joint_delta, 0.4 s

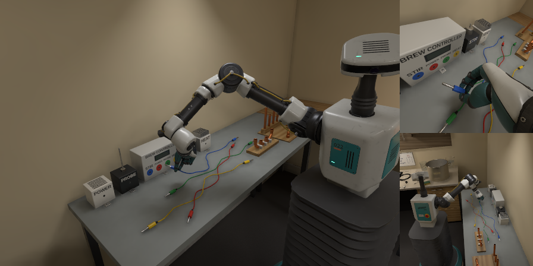R joints -31 134 86 -79 75 -14, 428 -527 93, 26 -25 -93, -82 -57 -8, 8, tips 15 33 125, 25 56 126, 7 55 125, -10 42 57, -22 41 52. Torso joints 227. Base. Camera 875 294 661, -52 -75 -40, -81 59 -4

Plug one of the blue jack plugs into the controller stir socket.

R514460509561524640492t502518494i497491497m499492496r500502499l500501499 B500500500
